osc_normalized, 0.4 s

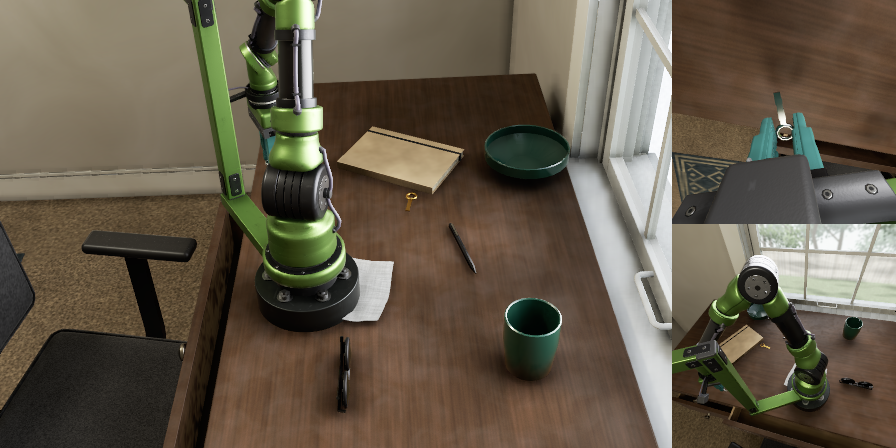R 92 320 65, 0 0 -100, -11 -99 0, 21. Camera -398 -963 950, 34 71 -61, 88 -47 -7

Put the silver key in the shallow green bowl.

[0.465, -0.249, 0.113, -0.010, 0.006, 0.122, 1.00]
